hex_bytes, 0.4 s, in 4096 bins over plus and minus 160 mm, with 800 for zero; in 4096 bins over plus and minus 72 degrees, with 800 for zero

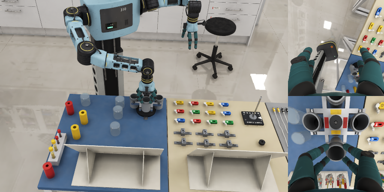R 35 1066 1116, 0 100 1, 100 0 -4, 31, tips 18 -24 130, 19 24 131, -19 24 130, -19 -24 130. L 293 921 1481, 0 100 0, 21 0 -98, 112, tips 19 66 131, 19 -66 131, -19 -66 131, -19 66 131. Base. Camera 1226, 1 68 73, 100 -2 0

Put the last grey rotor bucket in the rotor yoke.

7FC7FA9B2800800800DAC800800800800800800800800800800800800800800800800800800000800800800800800800800800800800800800800800800
